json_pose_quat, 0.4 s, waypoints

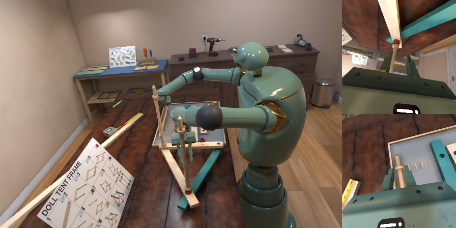R 619 -379 91, -1 -71 -71, -100 1 0, 27. L 423 317 158, -12 70 -70, -98 -18 -1, 34. Base. Camera 326 1096 825, 15 -87 -48, -99 -11 -12
{"right": {"position": [0.619, -0.379, 0.091], "rotation": [0.272, 0.652, -0.655, 0.269], "gripper": 0.027}, "left": {"position": [0.423, 0.317, 0.158], "rotation": [0.250, -0.709, 0.589, 0.296], "gripper": 0.034}, "base": [0.000, 0.000, 0.000]}

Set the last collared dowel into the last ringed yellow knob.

{"right": {"position": [0.617, -0.383, 0.091], "rotation": [0.271, 0.651, -0.656, 0.269]}, "left": {"position": [0.422, 0.314, 0.159], "rotation": [0.252, -0.709, 0.589, 0.296]}, "base": [0.006, 0.013, 0.000]}
